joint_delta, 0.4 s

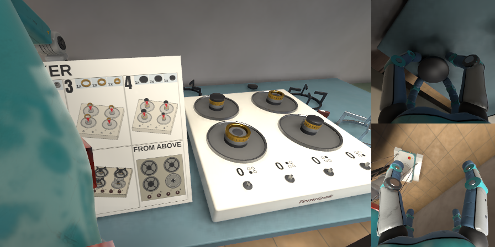R joints 91 103 -77 134 -70 86 -11, 303 -368 347, 1 1 -100, -49 -87 -1, 126, tips 0 -73 123, 72 0 123, 0 72 123, -72 0 123. L joints 6 87 -70 47 -37 46 -90, 137 797 12, -1 0 -100, 88 -47 -1, 63, tips 0 39 123, 37 0 123, 0 -38 123, -38 0 123. Torso joints 533. Base. Head 52 38. Camera 129 68 340, 49 62 -61, 78 -62 0

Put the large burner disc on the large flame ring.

L500499500500500500500473t500470489i461500482m500539482r539500482 B500500500 E499500
